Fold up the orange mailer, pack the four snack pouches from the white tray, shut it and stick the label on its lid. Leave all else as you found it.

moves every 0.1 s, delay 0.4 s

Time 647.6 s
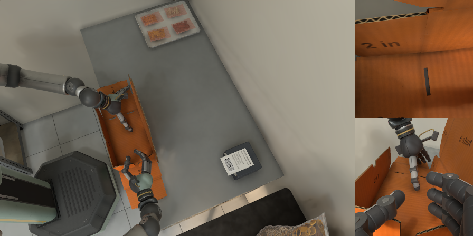C568 R453767318464511593589475537028t500479644i523524646m500525646r477526647e425718210 L443789380553584515519505402126t500602625i523398629m500398629r477397628e328743398

Rt500491502i500499500m500499500
Rt500500501i500496500m500496500r500495500
R492515499i500500501m500499500r500498500
R494513500t500510497i500494499m500493499r500492499 Lr500519512
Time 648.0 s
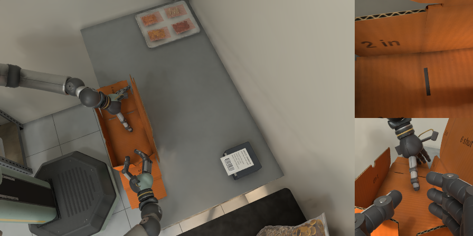C568 R453766318464511593589476538032t500475645i523524646m500525646r477526647e425718210 L443789380553584515519505402126t500602625i523398629m500398629r477397628e328743398

R496511500t500519491i500487496m500487496r500487496
R497508501t500516492i500486496m500486496r500487496
R498504501t500505498i500493499m500494499r500491498
R497503503500499502500t500494503i500501501m500502501r500496500 Lt500483513
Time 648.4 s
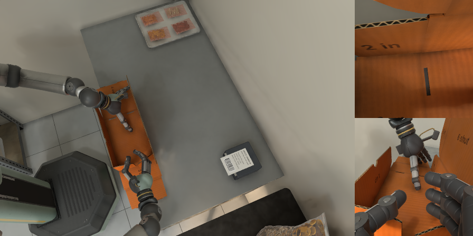C568 R453767318464512593589476538022t500482644i523523647m500522646r477523647e425718210 L443789380553584515519505402126t500602625i523398629m500398629r477397628e328743398

R497503505500498502500t500489505i500505502m500505502r500500501
R497503508500497502500t500489505i500506502m500505502r500501501
R496504508t500489504m500504501r500503501
R496507505501499499500t500490504i500504501m500503501
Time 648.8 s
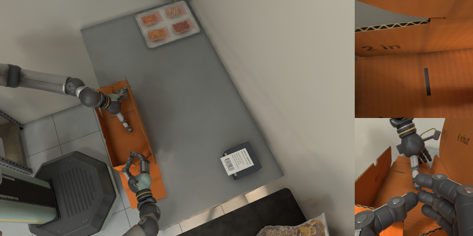C568 R452767318464512593589474538000t500496638i523511644m500512644r477516645e424719209 L443789380553584515519505402126t500603625i523398629m500398629r477398629e328743398

R497509501501499496500t500491503m500503501r500503501
R499510500501500495500t500493502i500502500 Lr500517511
R500511500501500496500 Lt500483512
R500509500501500498500t500495501i500501500
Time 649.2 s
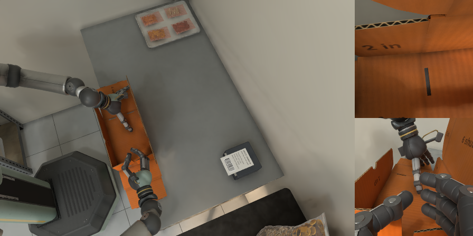C568 R451767321461511592588475540010t500489642i523517646m500517646r477517646e426719212 L443789380552584515519505402126t500603625i523398629m500398629r477398629e328743398

Rm500501500r500501500
R500508499t500495502
Ri500501501 Lt500482512
R500507499498500503500t500494502
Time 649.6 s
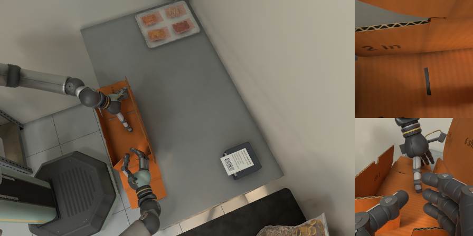C568 R450768321461511592585467540017t500484643i523519646m500519646r477519646e426719212 L443789380553584515519505402126t500603625i523398629m500398629r477398629e328743398

R500505500496501508500t500493502i500502500m500502500r500501500
R500502500494501515500t500490502i500504500m500504500r500504500 Lt500482512
R500501501493501518500t500490501i500506500m500506500r500505500
R501500502492502519500t500496501i500501500m500501500r500499500
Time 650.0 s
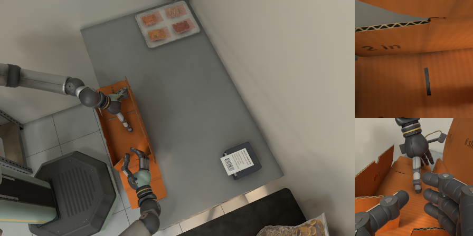C568 R450768321462511592585466540017t500484643i523519646m500520647r477520647e426719213 L443789380553584515519505402126t500603625i523398629m500398629r477398629e328743398

R501500501492502519500t500496500i500503500m500503500r500502500 Lr500516511
R500501501493501518500i500501500m500501500
R498502501495501516500t500494500i500505500m500505500r500506500
R497503501496501513500t500498500i500501500m500501500r500502500
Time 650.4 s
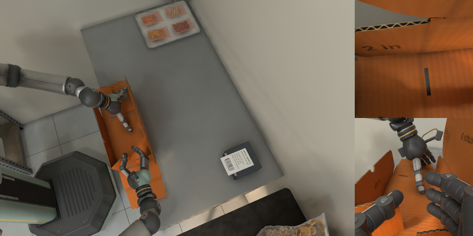C568 R450767322461511591590484540030t500476645i523524647m500524647r477524647e426719213 L443789380553584515519505402126t500603624i523398629m500398629r477398629e328743398

R495505500497501510500t500496500i500504500m500504500r500504500
R494506500t500498500i500502500m500502500r500501500
R494506499498500505500t500495500i500505500m500505500r500504499
R494506499t500498500i500502500m500502500r500501500
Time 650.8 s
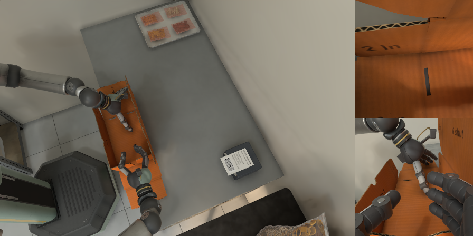C568 R450764322461511591592506539036t500472645i523526647m500526647r477528647e425720213 L443789380553584515519505402126t500603625i523398629m500398629r477397628e328743398

R494507499499500503500t500495500i500504500m500504500r500503500 Lr500517512
R495507499t500493500i500506500m500507500r500506500
R495507499500500502500t500490500i500510500m500510500r500510499
R495507499t500488500i500512500m500512500r500513499
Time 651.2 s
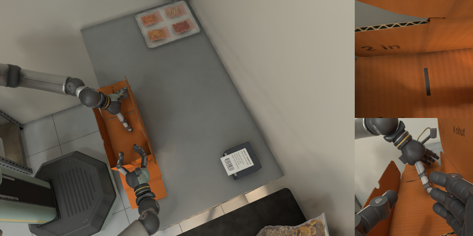C568 R449764322461511591592511538042t500469645i523529647m500529647r477533646e424721212 L443789380553584515519505402126t500603625i523398629m500398629r477397628e328743398

Rt500487500i500512500m500512500r500515499 Lr500518512
Rt500489500i500510500m500510500r500515499
R500506500r500513499
hold
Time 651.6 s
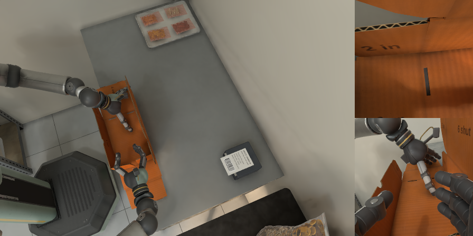C568 R447764322461511591592509538057t500462645i523536647m500537647r477540646e423721211 L443789380553584515519505402126t500602625i523398629m500398629r477397628e328743398

R501507499500500502500t500502500i500498500m500498500r500502500 Lr500518512
R501509499502499496500t500504500i500496500m500496500r500496500
R501511499504499490500t500506500r500493500
R500511499505499489500t500504500i500496500m500495500
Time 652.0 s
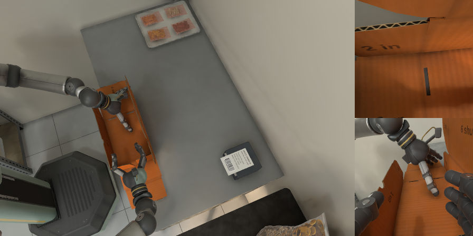C568 R446764322461511591592509539078t500451645i523547647m500547647r477550646e422721210 L443789380553584515519505402126t500602625i523398629m500398629r477397628e328743398

R500510500504499491500t500504500i500495500m500495500r500495500
R501509500503499493500t500506500m500495500r500495500
R501508500502499495500t500505500i500495500m500495500r500495500
R501508500502499497500t500504500i500495500m500495500r500495500
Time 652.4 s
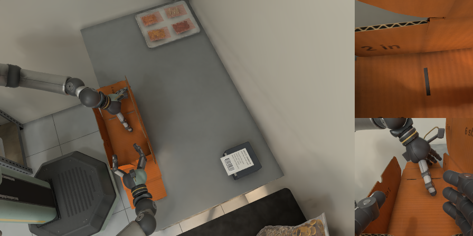C568 R446765321461511591592496540072t500455645i523544647m500544647r477545646e422721210 L443789380553584515519505402126t500602625i523398629m500398629r477397628e328743398

R501508500501500498500t500505500i500495500m500495500r500495500 Lr500519512
R501508500501500498500i500495500m500495500r500495500
Rt500507499i500496499m500496499
R500508500t500520495i500489498m500489498r500489499
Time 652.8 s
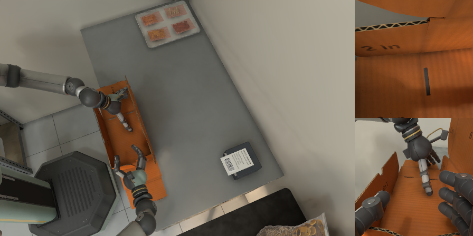C568 R446767321460511591590485541061t500461645i523539647m500539647r477539646e423721210 L443789380553584515519505402126t500602625i523398629m500398629r477397628e328743398

R500508500502500498500t500532488i500482496m500482496r500482496
Rt500532487i500480496m500480496r500480496
R500507501t500522491i500484497m500484497r500482496
R501506500500500500500t500505499i500493499m500493499r500489498
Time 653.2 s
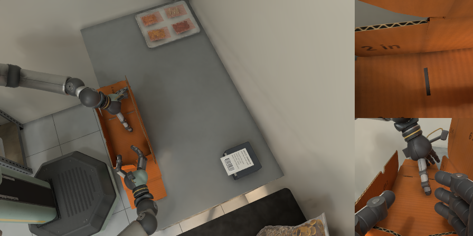C568 R447767321460512591589483541048t500468644i523534646m500534646r477534646e424720211 L443789380553584515519505402126t500602625i523398629m500398629r477398628e328743398

Rt500492506i500501501m500501501r500496500
R500506500500500501500t500484509i500507503m500507503r500502502
R500507500501501501500t500484508i500508503m500508503r500504502 Lt500483513
R500507500t500486505
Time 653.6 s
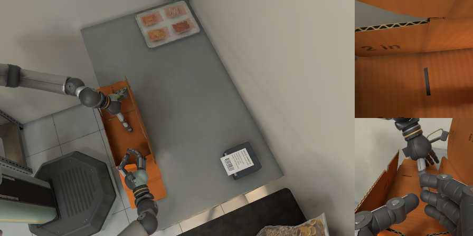C568 R447767321460511591589479541000t500499634i523514643m500514643r477519644e424720211 L443789380553584515519505402126t500602625i523398629m500398629r477398628e328743398

R500507500500500500500t500487504i500504501m500504501r500503501
R500508500t500487503i500503501m500503501r500504501 Lr500518512
R500508500501500499500t500493503i500500501m500500501r500501501
Rt500497502i500500501m500500501r500501501
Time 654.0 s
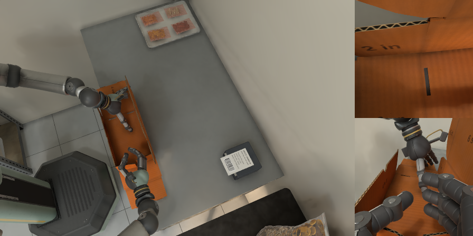C568 R448767321461511591588478541013t500489641i523520645m500519645r477520645e424720212 L443789380553584515519505402126t500603625i523398629m500398629r477398629e328743398

R499509500502500499500t500505499i500497499m500497499r500497499 Lt500482512
R499509500502500498500t500511496i500493498m500493498r500494498
R500509501t500515494i500490497m500490497r500491498
R501509501502501498500t500522489i500486496m500486496r500487496 Lr500518512
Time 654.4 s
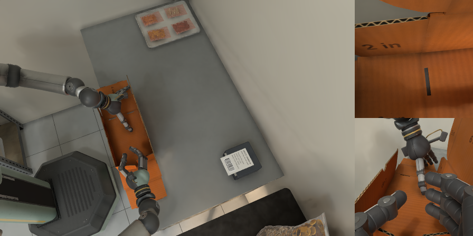C568 R449767321460512591588477542023t500482643i523522646m500522646r477521646e425720212 L443789380553584515519505402126t500603625i523398629m500398629r477398629e328743398

R502508502502501497500t500521489i500487496m500487496r500487496
R502508502502500497500t500512494r500490497
R502508502503500497500t500502500i500497500m500494499r500495500
Rt500495504i500503503m500496500r500500502
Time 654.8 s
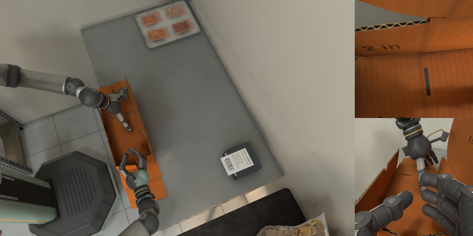C568 R448767321460512591588475542005t500492640i523515644m500515644r477516644e425719212 L443789380553584515519505402126t500602625i523398629m500398629r477398628e328743398

R502509502502500497500t500492505i500506503m500498500r500503502
Rt500490505i500506503m500499501r500504502
Rt500490505i500505502m500501501r500504502
Rt500491504i500504502m500502501r500504502
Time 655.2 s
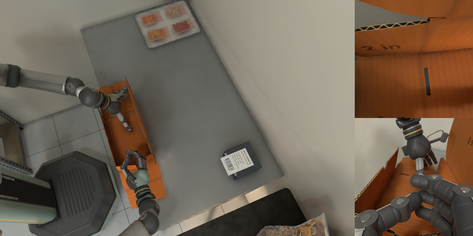C568 R449767321460512591587472541000t500500637i523505642m500512644r477507643e425719212 L443789380553584515519505402126t500603625i523398629m500398629r477398628e328743398

Rt500491503i500503501
Rr500503501
Rt500493502i500502500m500502500
Rt500493502
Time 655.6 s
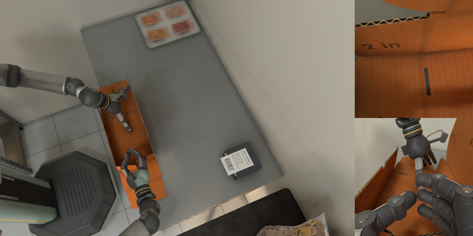C568 R449767321460512591586471542001t500494641i523512645m500512646r477511645e426719212 L443789380553584515519505402126t500603625i523398629m500398629r477398628e328743398

hold
Rr500501500
R498508500t500494502
R498506501i500501500r500501500
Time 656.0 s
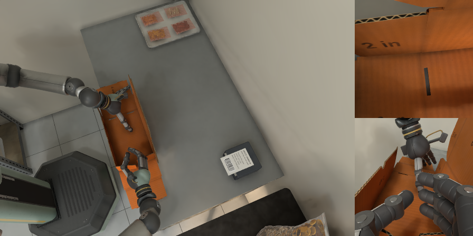C568 R450767321460513591586471542006t500490643i523514646m500514646r477514646e426719212 L443789380553584515519505402126t500603625i523398629m500398629r477398628e328743398

R498505503503502499500
R497505505503503500500
R496505506502503500500t500495501
R496506507501503500500
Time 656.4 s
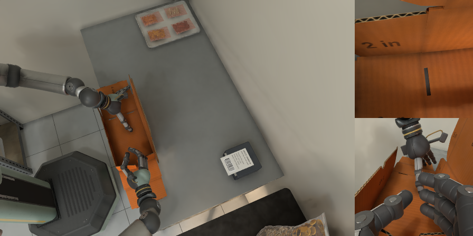C568 R450767321460513591586471542008t500489643i523515646m500515646r477514646e426719212 L443789380553584515519505402126t500603625i523398629m500398629r477398628e328743398

R497508504
R497510502
R497512502
R497514501 Lr500517512
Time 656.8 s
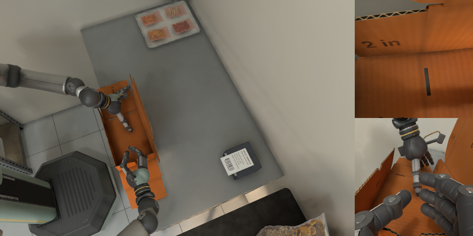C568 R449767323463512592587470539010t500488644i523515646m500515646r477515646e424720212 L443789380553584515519505402126t500603625i523398629m500398629r477398628e328743398

hold
R497514501502501499500
hold
Lr500518513
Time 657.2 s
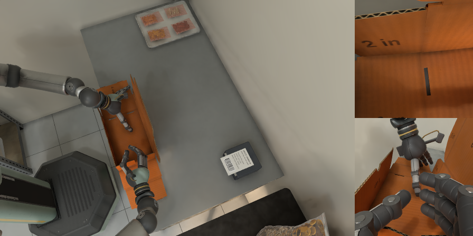C568 R449767324464512592588471538010t500487644i523515646m500515646r477515646e424721212 L443789380553584515519505402126t500603625i523398629m500398629r477398628e328743398

L495517499t500489508i500502501m500502501r500512508
L493499499505504501500t500492507i500506504m500506504r500509506
L489479498505505498500t500491508i500510506m500510506r500511507
L487464499504505490500t500490509i500511507m500511507r500511507e482484531
Re499503502 L485458502503504484500t500490509i500512508m500512508r500510507e477467555
L481461502502504482500t500489509i500511508m500511508r500511508
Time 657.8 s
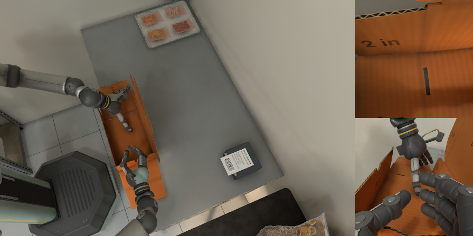C568 R449767324464513592588471538010t500487644i523515646m500515646r477515646e424721212 L443789379553584515519505402126t500602625i523398629m500398629r477397628e328743398

L480465502501504482500t500488508i500511507m500511507r500511507
L482471505500506483500t500487508i500511507m500511507r500511507
L485478507499509486500t500487506i500511506m500511506r500512505
L489485509498512488500t500488504i500512504m500512504r500512503
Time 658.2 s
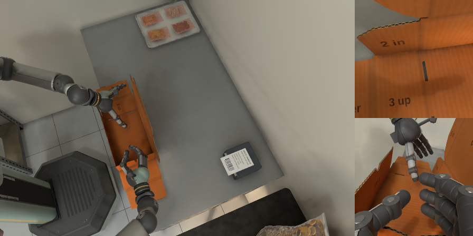C568 R449767324464513592588472538011t500487644i523515646m500515646r477515646e424720211 L438776379563576515515507401126t500593634i523410636m500410636r477410637e320738408

L492491511497515490500t500490502i500512502m500512502r500512502
L493496512497516492500t500495501i500510501m500510501r500510501
L494498513497517494500t500499500i500509500m500509500r500509500
L495500512497518495500t500499500i500510500m500510500r500510500
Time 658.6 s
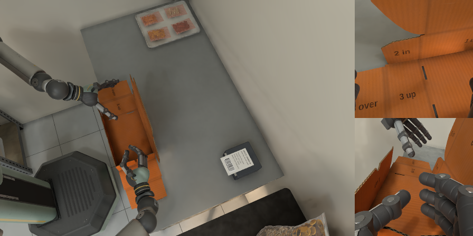C568 R449767324464513592588472539011t500487644i523515646m500515646r477515646e424720211 L430763380580560509508505400126t500580643i523422644m500422644r477422645e309721425

L496501514497518495500t500496500i500511500m500511500r500511500
L496501514497518495500t500492500i500511500m500511500r500511500
L496501513497519495500t500490500i500511500m500511500r500512500
L497502512497519496500t500489500i500512500m500512500r500512500
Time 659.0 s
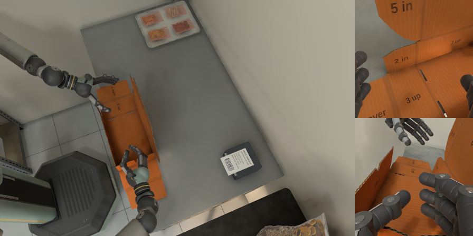C568 R449767324464513592588472539011t500487644i523515646m500515646r477515646e424720211 L427760385586549488485501401118t500571645i523435647m500435647r477436647e302704434

L498502512498518497500t500489500i500512500m500512500r500512500
L498502512498519497500t500489500i500510500m500510500r500505500
L499502511498519498500t500489500i500505500m500505500r500505500
L500503511498519499500t500489500i500504500m500504500r500504500
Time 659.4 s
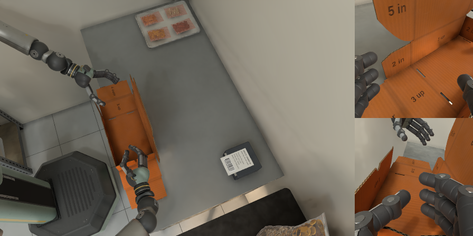C568 R449767324464513592588472539011t500487644i523515646m500515646r477515646e424720211 L425760390583542463459500409099t500565645i523448647m500448647r477449647e301695438

L500503511499518499500t500488500
L500504510499518499500t500493500i500501500m500501500r500501500
L501505508499517500500t500488499i500508499m500508499r500507499
L502507507499515500500t500500499i500501500m500501500r500501500
